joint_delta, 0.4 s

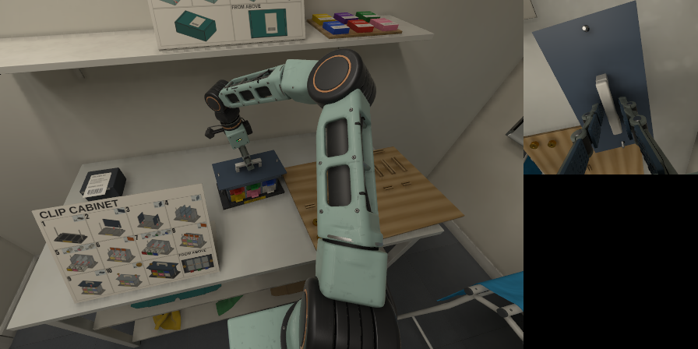R joints 22 57 55 85 -61 73 -50, 598 41 159, 3 -24 -97, 99 12 1, 30. Torso joints 425. Base. Head -12 47. Camera -2 118 740, 66 -14 -73, -21 -98 0

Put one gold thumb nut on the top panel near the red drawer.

R506478510498518516487514 B500500500
